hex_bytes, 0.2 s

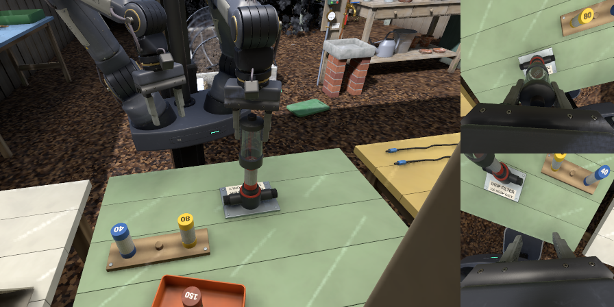R -164 327 606, 9 99 -12, -81 0 -59, 60. L 41 329 515, 0 100 0, -98 0 19, 52. Base. Camera 559, -1 60 80, 100 2 0

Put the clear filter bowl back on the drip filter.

8008008008008008007538037FD99C7FC7F86C49DC800800800
